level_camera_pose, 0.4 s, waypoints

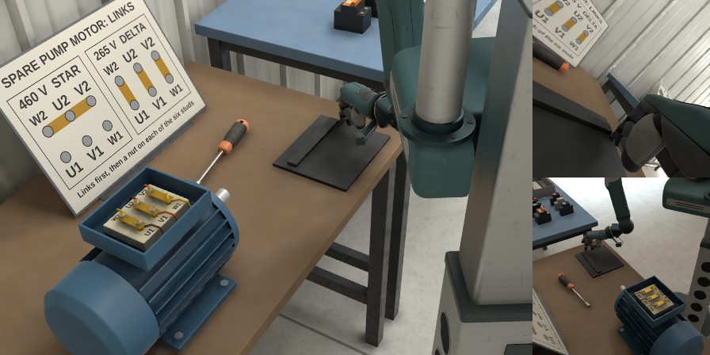R 116 845 1206, -22 87 45, -38 -50 78, 0, tips 21 44 80, 17 48 125, 6 44 75. Base. Camera 868, -4 64 77, 100 6 0
R529711551478587545462450578000t500500500i500500500m500500500 B500500500

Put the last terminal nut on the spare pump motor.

R530711548477587544460450577000i500499500
